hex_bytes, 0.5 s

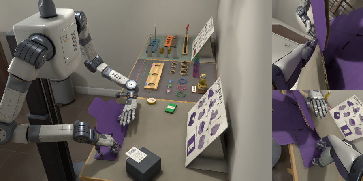R -180 928 921, 2 100 0, 84 -2 55, 40, tips 15 19 124, 21 74 125, 4 73 125, -12 75 122, -27 77 109. L -58 933 1142, 22 86 -46, 37 36 86, 30, tips 56 -104 74, 27 -144 97, 5 -154 102, -18 -145 98, -40 -122 85. Base. Camera 1765, -2 53 85, 100 3 0

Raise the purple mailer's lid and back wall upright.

800800800800800800BE580080080080080080080080E7FF8008008008008008007FE8487DC800800800A817D97EE802800800800800800800800800800800800800800800800
